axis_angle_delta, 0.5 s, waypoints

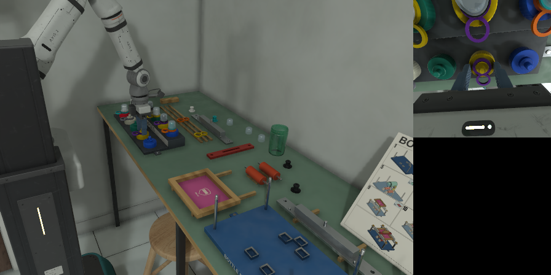R 188 -421 47, 0 -1 -100, -100 0 0, 43. Base. Camera -986 -26 631, 76 -46 -45, -50 -86 3

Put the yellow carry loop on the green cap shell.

position: 0.1 -5.1 7.1; gripper: 4.8
base: 0.0 0.0 0.0
